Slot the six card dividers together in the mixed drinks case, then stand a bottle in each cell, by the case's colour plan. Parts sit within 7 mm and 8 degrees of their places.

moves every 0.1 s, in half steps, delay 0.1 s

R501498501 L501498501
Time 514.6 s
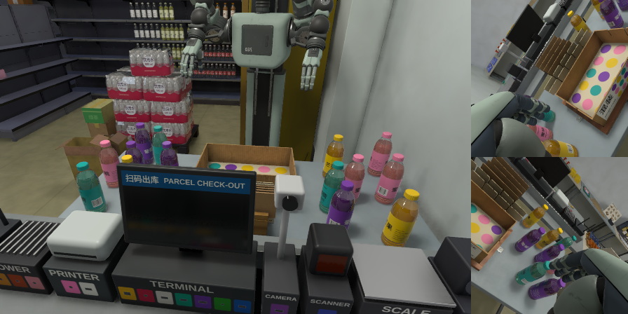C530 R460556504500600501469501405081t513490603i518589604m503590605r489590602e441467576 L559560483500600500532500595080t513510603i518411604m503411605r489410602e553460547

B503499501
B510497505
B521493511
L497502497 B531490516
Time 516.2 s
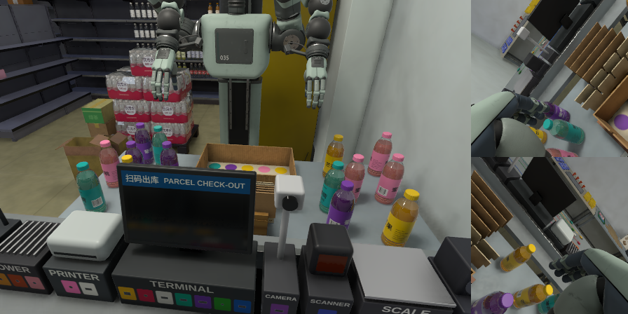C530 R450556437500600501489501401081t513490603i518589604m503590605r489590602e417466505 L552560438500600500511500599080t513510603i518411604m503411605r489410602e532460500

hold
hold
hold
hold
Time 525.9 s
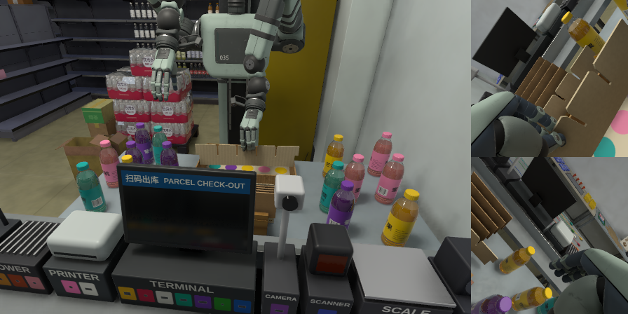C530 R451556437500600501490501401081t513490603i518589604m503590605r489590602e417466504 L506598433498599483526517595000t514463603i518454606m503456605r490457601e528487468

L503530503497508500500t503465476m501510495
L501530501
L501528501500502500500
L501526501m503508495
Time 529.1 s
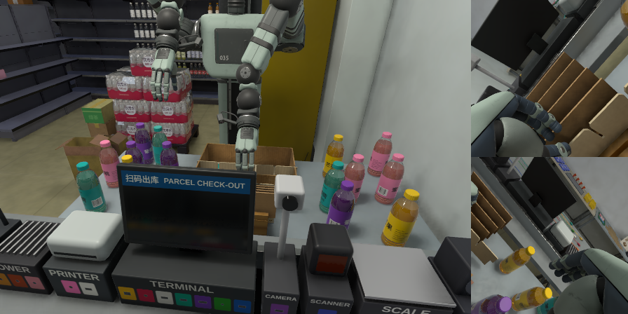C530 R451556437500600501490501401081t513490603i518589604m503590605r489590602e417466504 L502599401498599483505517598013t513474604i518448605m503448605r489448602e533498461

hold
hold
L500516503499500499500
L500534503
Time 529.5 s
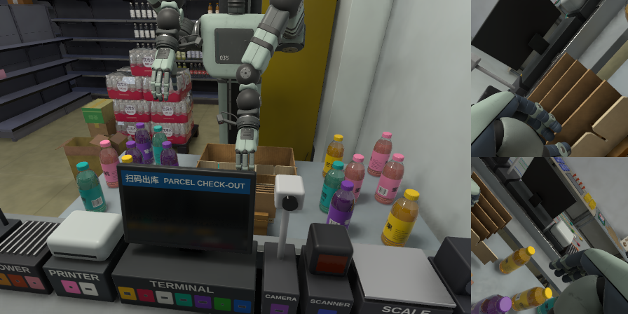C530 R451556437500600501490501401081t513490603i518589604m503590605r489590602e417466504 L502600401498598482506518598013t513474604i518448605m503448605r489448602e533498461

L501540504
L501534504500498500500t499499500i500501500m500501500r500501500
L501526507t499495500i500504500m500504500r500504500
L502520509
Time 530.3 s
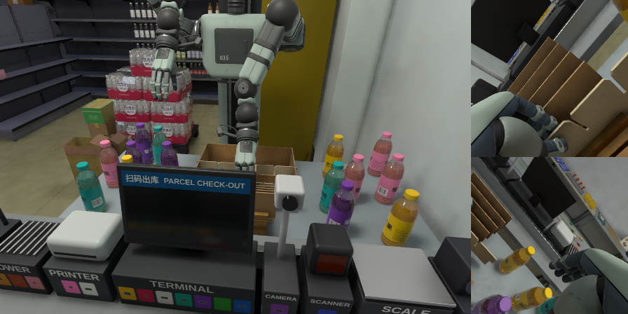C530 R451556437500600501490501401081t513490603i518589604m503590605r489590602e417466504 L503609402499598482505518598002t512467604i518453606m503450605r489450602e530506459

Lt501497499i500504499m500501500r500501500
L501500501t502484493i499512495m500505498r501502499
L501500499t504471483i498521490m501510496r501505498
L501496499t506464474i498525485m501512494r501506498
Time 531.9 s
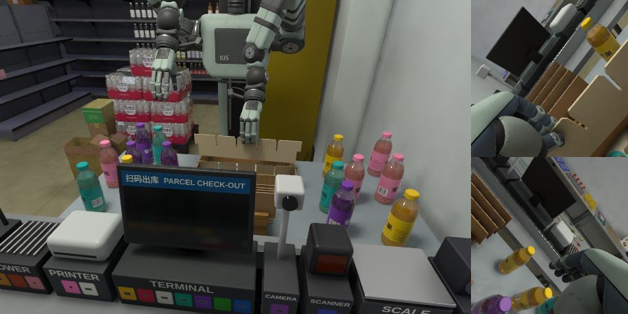C530 R451556437500600501490501401081t513490603i518589604m503590605r489590602e417467504 L506590435495599484519517597000t513462603i518454605m504453604r489452601e533481471

L509502583501508499500e461500516
L505502560e464504511
L504502531500502500500
hold
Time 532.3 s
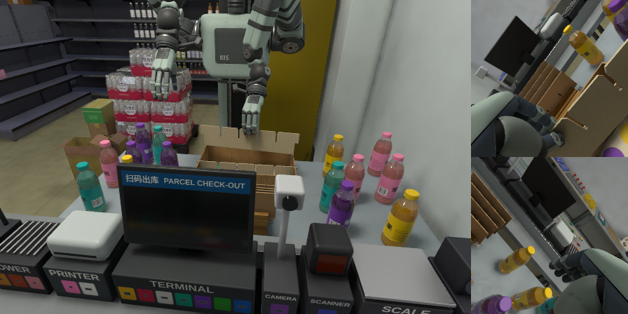C530 R451556437500600501490501401081t513490603i518589604m503590605r489590602e417466504 L507590448495599484523516596000t513462603i518454605m504453604r489452601e527481474

hold
hold
hold
hold
hold
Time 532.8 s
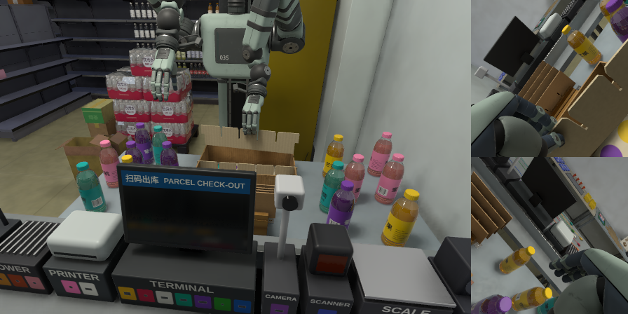C530 R451556437500600501490501401081t513490603i518589604m503590605r489590602e417466504 L508590448495599484523516596000t513462603i518454605m504453604r489452601e525481474

L500500503
hold
Lt505467477i498527485m500511494
hold
hold
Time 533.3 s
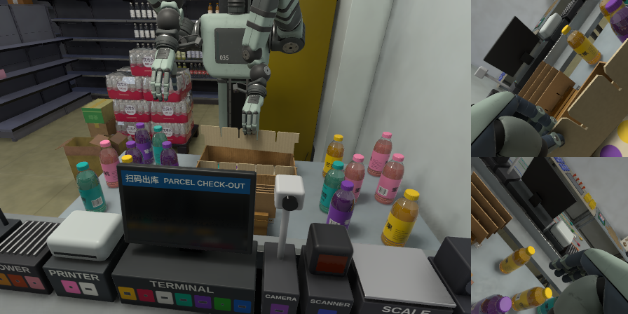C530 R451556437500600501490501401081t513490603i518589604m503590605r489590602e417466504 L507590448495599484523516596000t513462603i518453606m503453604r489452601e525481474

Le510504494
Le524510482
Li498528483r501502500e534514475
L501500501499498501500e523518477
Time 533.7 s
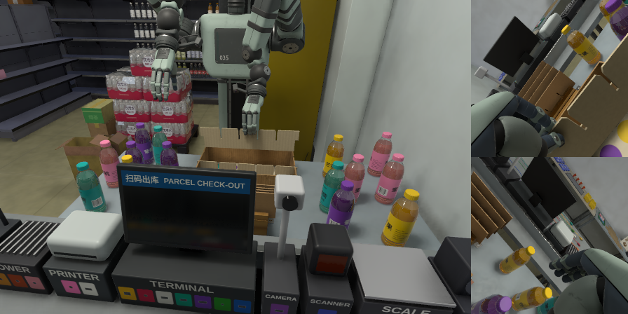C530 R451556437500600501490501401081t513490603i518589604m503590605r489590602e417466504 L507590448495599484523516596000t513462603i517453606m502453604r490453601e528482471

L501506504498492504500e495522486
L502508506497486505500i498527484r500503499e471526494
L501510507497484505500e462528496
L500510506497488505500e469528495
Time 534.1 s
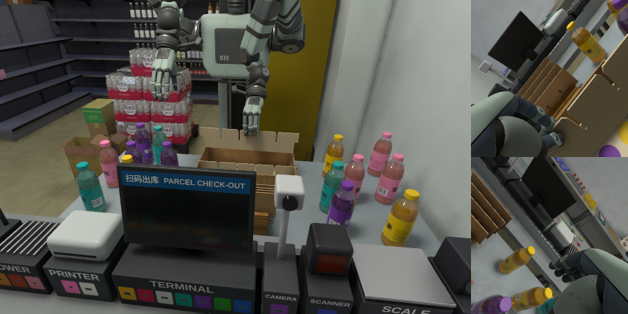C530 R451556437500600501490501401081t513490603i518589604m503590605r489590602e417467504 L508592449494598483515518597000t513462603i518454606m502453604r490453601e524487470

L500512503e485528489
L504512502e502524485
L508508500e515520484
L508508500e515518484
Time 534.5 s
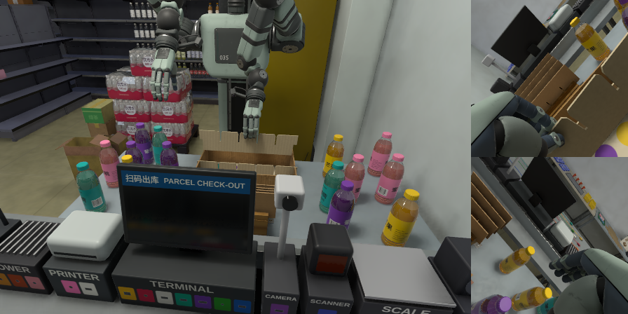C530 R451556437500600501490501401081t513490603i518589604m503590605r489590602e417467504 L508595449493598481512519597000t513462603i517453606m502454604r490453601e523492467

L504510502499500499500t504468478i498528483r500504499e508520485
L500510503499500496500e499522490
L496512504500500494500
L496510504499500496500
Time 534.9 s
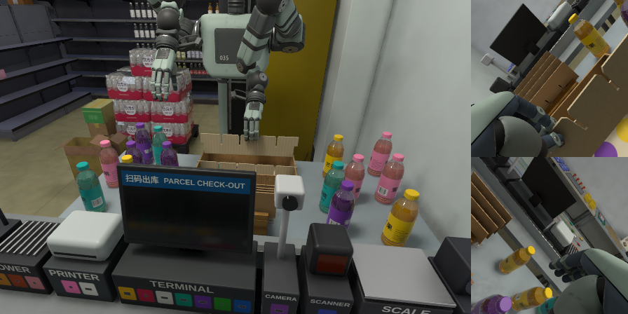C530 R451556437500600501490501401081t513490603i518589604m503590605r489590602e417467504 L508597449495598481512519597000t513462603i518454606m502454604r489454602e523496465

hold
L500500503
hold
hold
L503512503499506499500
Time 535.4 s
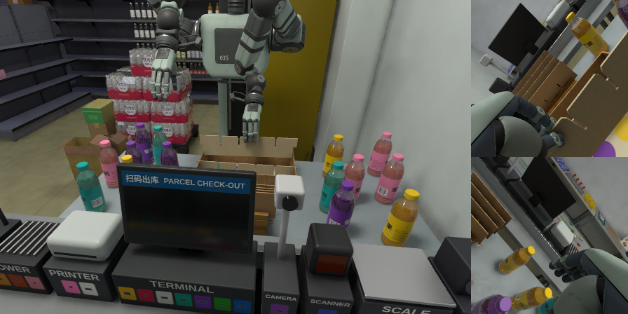C530 R451556437500600501490501401081t513490603i518589604m503590605r489590602e417467504 L508598449496598481513520597000t513462603i518454606m502454604r489454602e521497466

L503526503496510498500
L503532503496508498500
L501530501497506500500
L501528501
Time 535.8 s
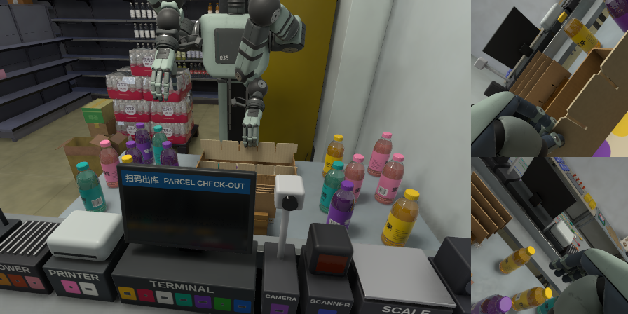C530 R451556437500600501490501401081t513490603i518589604m503590605r489590602e417467504 L508604449496598479519522596000t513462603i518454606m502454604r489454602e518504464

L503526503
L501516504
hold
hold
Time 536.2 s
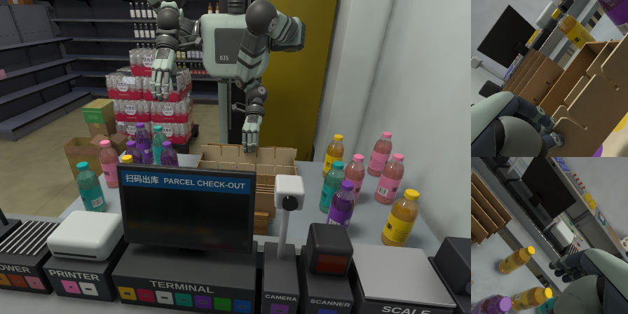C530 R451556437500600501490501401081t513490603i518589604m503590605r489590602e417467504 L508608449496598479519522596000t513462603i518454606m502454604r489454602e516508464

Lt503468479m502511494r501504498
hold
hold
L501512501
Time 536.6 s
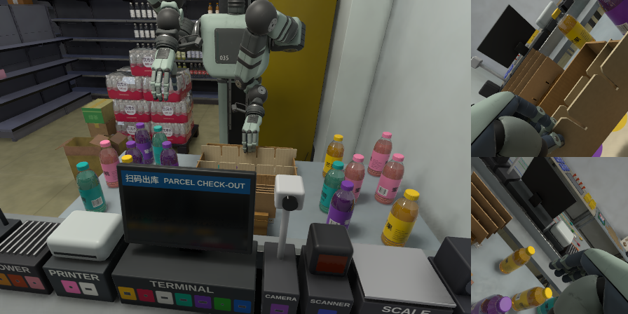C530 R451556437500600501490501401081t513490603i518589604m503590605r489590602e417467504 L508608449496598479519522596000t512462603i518454606m502454604r490454601e516508464

L503526500500498503500
L501532501e512542484
L501530501t502474485i498522488m502508496r500503499e528542478
L503520503t500491496i500508497m501503499r500501500e519530486
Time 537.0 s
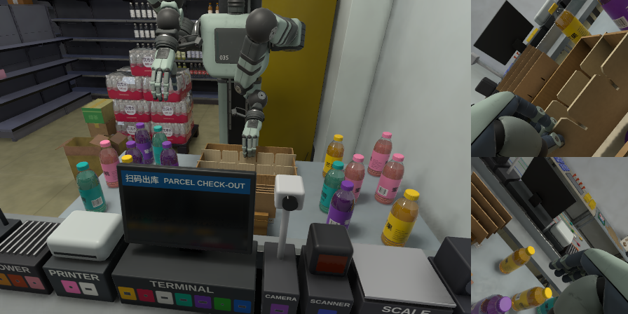C530 R451556437500600501490501401081t513490603i518589604m503590605r489590602e417466504 L508614448495598479518522596000t512463603i518454606m502454604r489454601e518516461

L503510503t500501500i500499500m499500500r500499500e510514494
Lm499499500
Li499499500r500499500
Lt500500499m500499500r500499500
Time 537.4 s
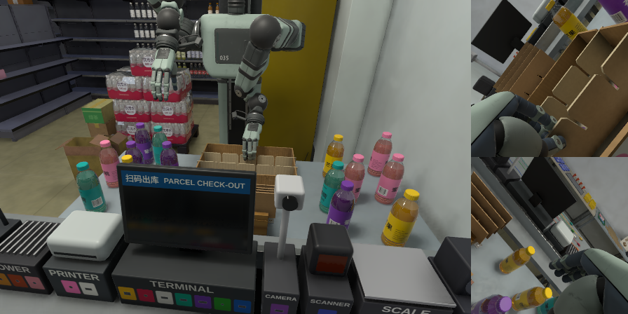C530 R451556437500600501490501401081t513490603i518589604m503590605r489590602e417467504 L508615449495598479518522596000t513465603i518451606m502452604r489453602e519518460

L500498503t500502500i500497500m500497500r500497500
L500480503t500507500i500495499m500494500r500495500
L501460499t500509501m501494500r500495500
L501438483t500506501i500498500m501497501
L498430462501498499500m501500501r500500501
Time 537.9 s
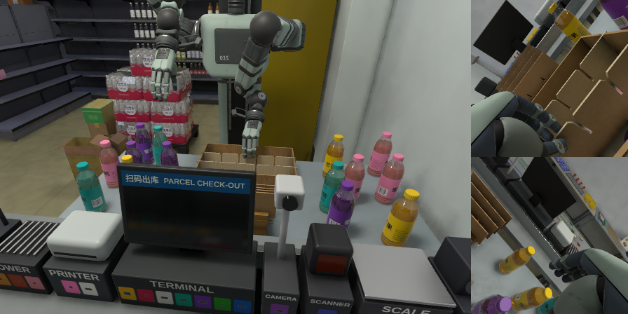C530 R451556437500600501490501401081t513490603i518589604m503590605r489590602e417467504 L508611448495598479518522596010t512470603i517448605m502447604r489448601e520513461

L492448434501494499500i500501500m501502500
L487470413503492500500m501502500r500501500
L486484400503492500500
L486488397503494500500
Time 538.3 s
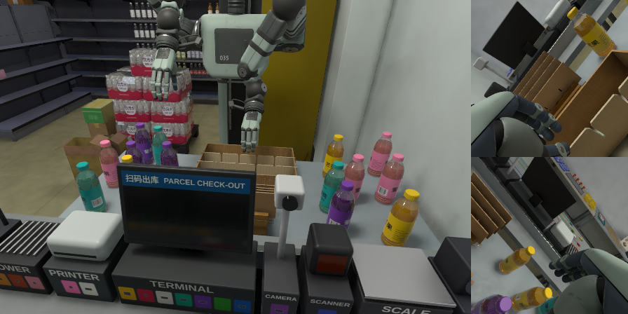C530 R451556437500600501490501401081t513490603i518589604m503590605r489590602e417467504 L506600432496598480513521597012t512473604i517448605m503448605r489448602e540498459

L486490397503494500500
L486490400503494500500
L487488402503492500500
L488490406501492499500
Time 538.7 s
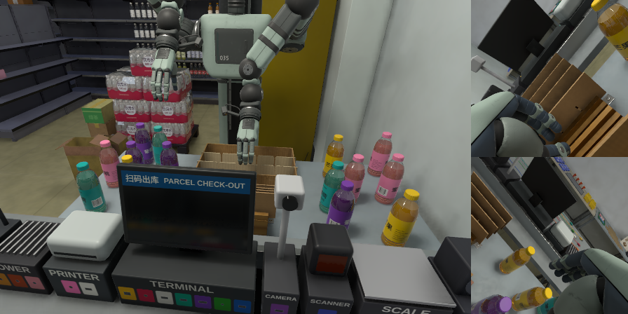C530 R451556437500600501490501401081t513490603i518589604m503590605r489590602e417467504 L503598413497598482509519598012t512473604i517448605m503448605r489448602e543498459

L492492424501494499500
L493494444
L496494474500498500500
hold
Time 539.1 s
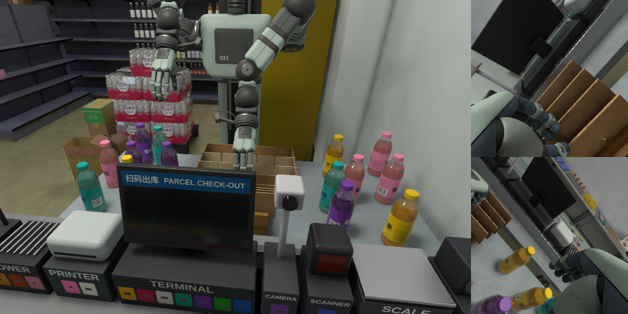C530 R451556437500600501490501401081t513490603i518589604m503590605r489590602e417467504 L501596395499599483505517598012t513473604i517448605m503448605r489448602e540502458

L501498501
hold
L501502501
L501516504
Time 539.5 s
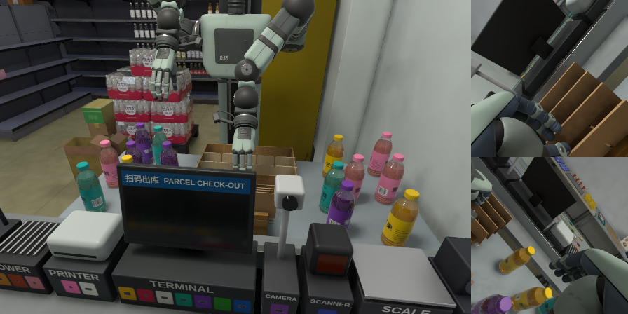C530 R451556437500600501490501401081t513490603i518589604m503590605r489590602e417467504 L501596395499599483505517598012t513473604i517448605m503448605r489448602e540503457

L501532504499500501500
L501536504
L502534506t500499500i500502500m500502500r500501500e500530492
L502528506t500496500i500505500m500505500r500504500e502526493
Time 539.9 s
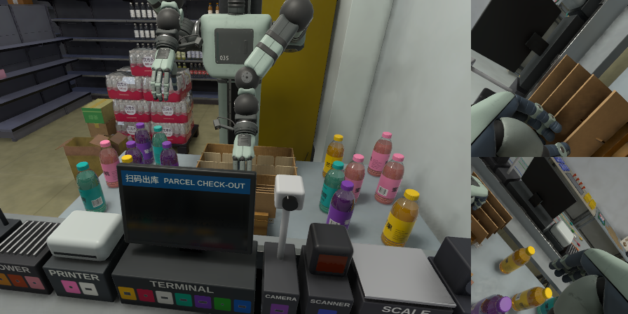C530 R451556437500600501490501401081t513490603i518589604m503590605r489590602e417466504 L501603395498598483505518598012t513473604i517448605m503448605r489448602e539508456

L501522504m500505500
L500512503t500496500i500505500m500505500r500504500
L500506503t500496500i500505500m500500499r500499500
L501502501t500496500i500501500m500499500
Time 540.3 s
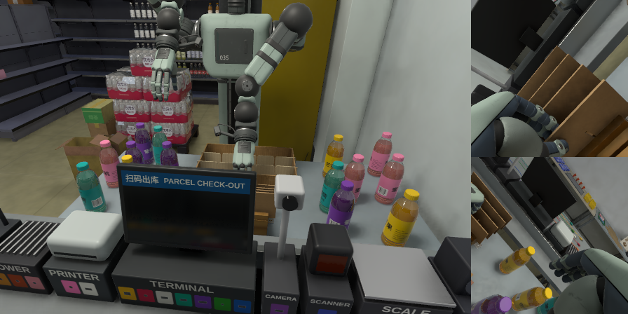C530 R451556437500600501490501401081t513490603i518589604m503590605r489590602e417466504 L501606395498598482504518598003t513469604i517453606m503453606r489451602e539510455

L501502501t500496500i500499499
Lt500497500i500501499
L500500500t502486494i499512496m500505498r501502499
Lt504472484i499521491m501510495r501504499
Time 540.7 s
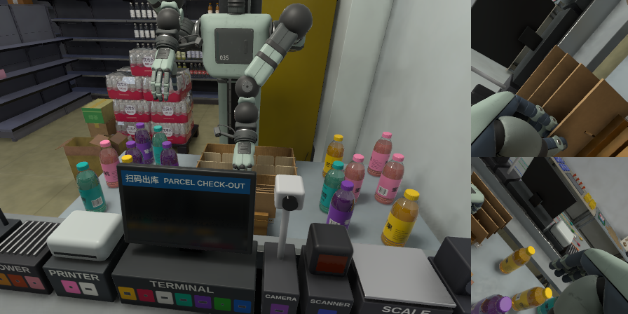C530 R451556437500600501490501401081t513490603i518589604m503590605r489590602e417466504 L501607395498598483505518598001t513465605i518453605m503451606r489450602e539511455

L500496497t506464474i498527486m501513493r501505498
L501480499i499526485
L501462501500502500500t506465475i498527485r500504498
L500456506500510500500
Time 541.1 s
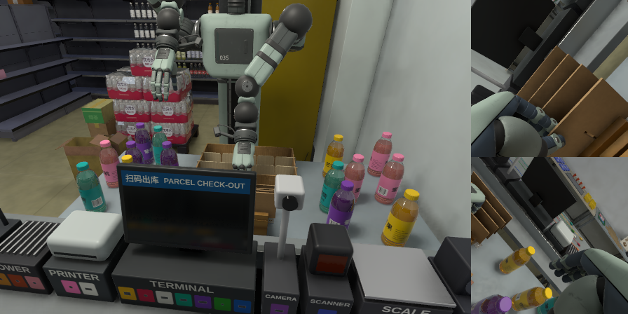C530 R451556437500600501490501401081t513490603i518589604m503590605r489590602e417466504 L501605394498598483505517598000t513463603i517455606m505453605r490451601e540508456

L499456511500520500500
L498458515500528500500
L496458517501534501500
L495462521501538501500
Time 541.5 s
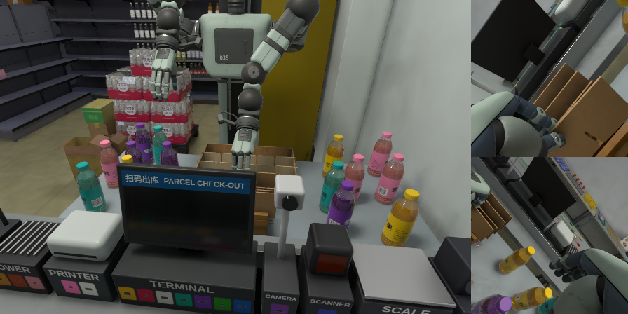C530 R451556437500600501490501401081t513490603i518589604m503590605r489590602e417466504 L500596397496598483520517596000t513463603i518454606m505453605r490452601e546499458

L496466525500540503500
L493474531500538503500
L492482534501538501500
L489488539501538501500
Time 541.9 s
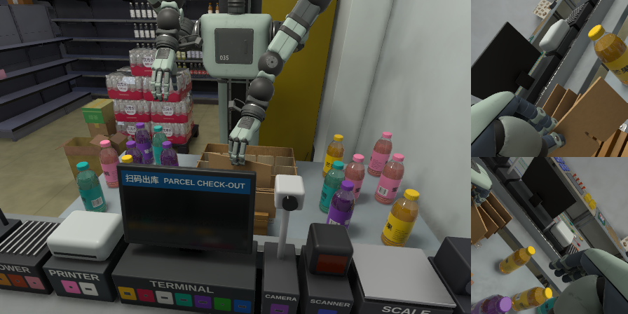C530 R451556437500600501490501401081t513490603i518589604m503590605r489590602e417466504 L498589402490598485546518587000t513463603i518454606m505453605r490452601e554494460

L488494543501540501500
L486498545501540501500t505466476i497528483
L487500546500538500500
L487500546501538501500
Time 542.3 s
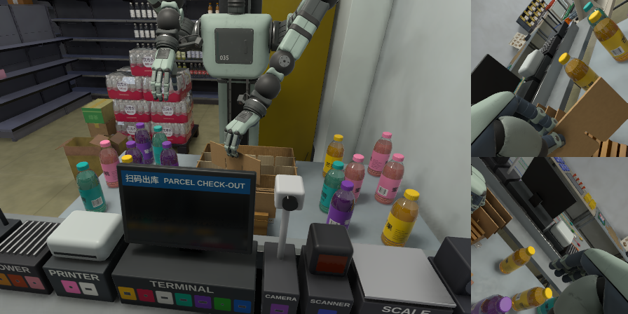C530 R451556437500600501490501401081t513490603i518589604m503590605r489590602e417466504 L496589411486598490569517570000t513463603i518455606m505454605r490452601e558493461

L487500546501538501500
L487502546501538501500
L486502547501538501500
L486502547501538501500
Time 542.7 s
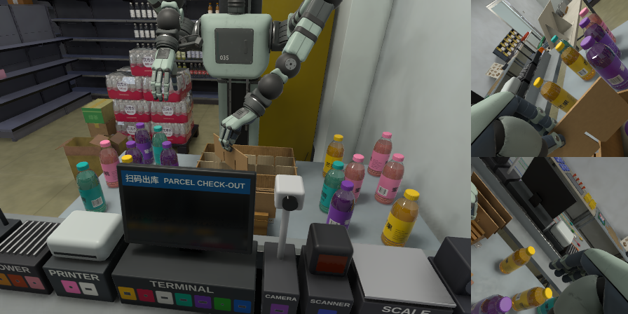C530 R451556437500600501490501401081t513490603i518589604m503590605r489590602e417466504 L493589420483598494586518548000t513463603i518455606m505454605r490452601e560493461

L487502546501538501500e504512496
L486500545501538501500
L486500545501538501500
L485500546500540500500
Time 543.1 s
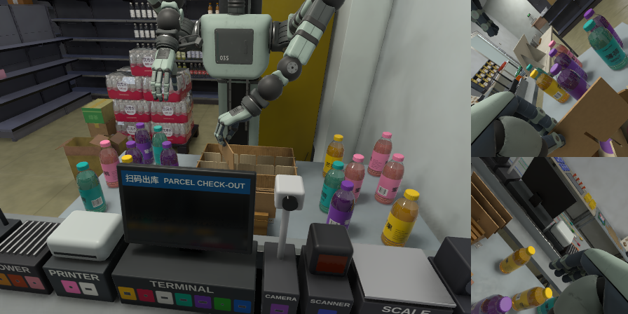C530 R451556437499600501490501401081t513490603i518589604m503590605r489590602e417467504 L490589430481598500596518523000t513463603i518455606m505454605r490452601e560495461

L487502546500538500500
L487502546501538501500
L486500545501536501500
L489500536501530501500
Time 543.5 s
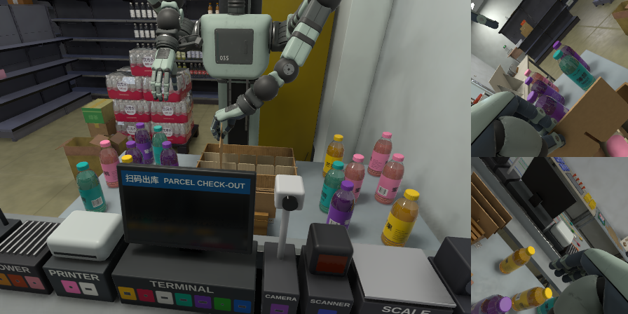C530 R451556437500600501490501401081t513490603i518589604m503590605r489590602e417467504 L487590439481598505598519498000t513463603i518455606m505454605r490452601e558495460

L493500525501522501500
L496500514
hold
L500498503499500501500
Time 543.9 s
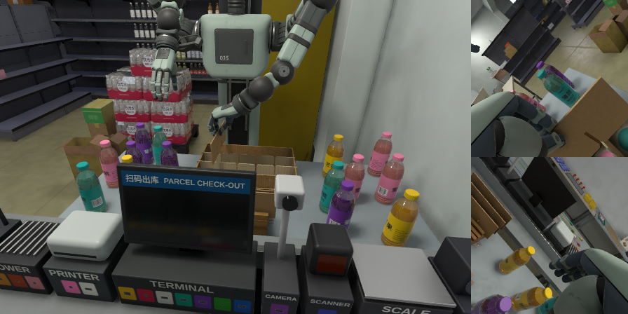C530 R451556437500600501490501401081t513490603i518589604m503590605r489590602e417467504 L485590444482598509596520482000t513463603i518455606m505454605r490452601e555496460

hold
hold
L503504497503496500500
L504508496506492500500
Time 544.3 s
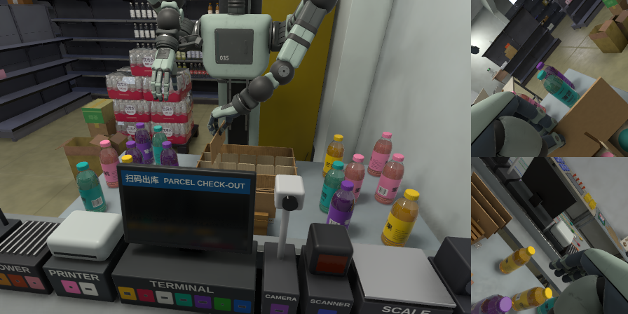C530 R451556437500600501490501401081t513490603i518589604m503590605r489590602e417467504 L485590444481598508596520482000t513463603i518455606m505454605r490452601e555496460

L506510498506488500500
L504510499506490500500
L503512500504494502500
L500514500
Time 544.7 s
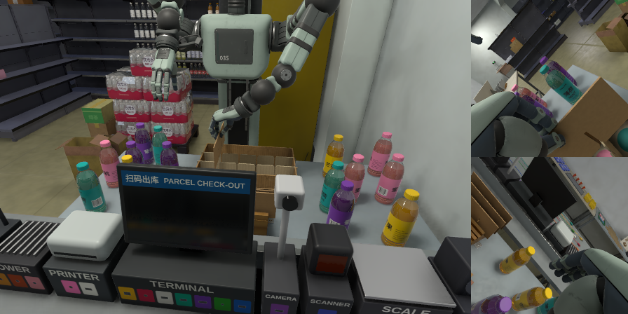C530 R451556437500600501490501401081t513490603i518589604m503590605r489590602e417467504 L486592443480597511597521490000t513463603i518454606m505454605r490452601e557499459

L500512497t505467477i497529482
L500508494
L500506497497500500500
L501510504494500500500
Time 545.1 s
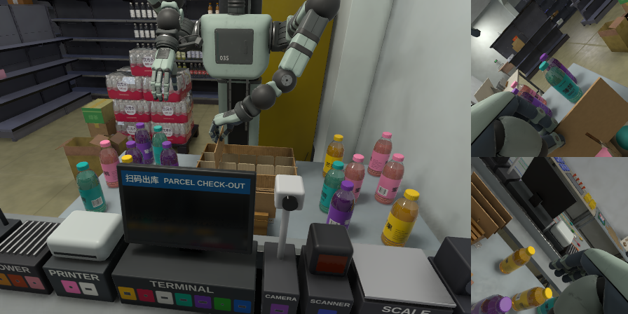C530 R451556437500600501490501401081t513490603i518589604m503590605r489590602e417467504 L486595442480597511597521491000t513463603i518454606m505454605r490452601e557501458

L501512510492500500500
L501512510492500500500
L501506507
L501502504497500500500
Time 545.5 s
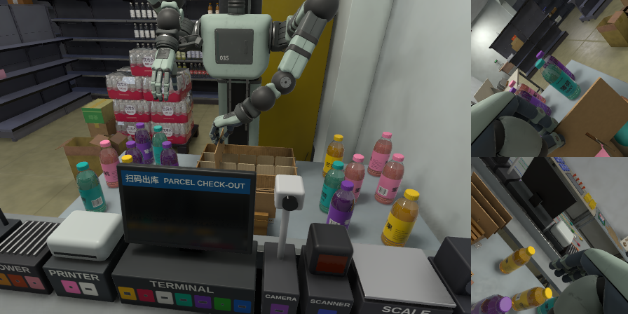C530 R451556437500600501490501401081t513490603i518589604m503590605r489590602e417467504 L486597443480598506597521490000t513463603i518454606m505454605r490452601e556501458

hold
hold
L501514501501502504500
L501530501
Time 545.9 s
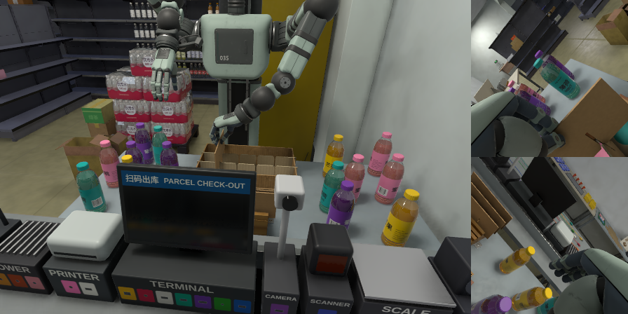C530 R451556437500600501490501401081t513490603i518589604m503590605r489590602e417467504 L486598443480598505597521489000t513463603i518454606m505454605r490452601e556502457

L501542501501500504500
L501550501
L503554503
L501552501500502500500
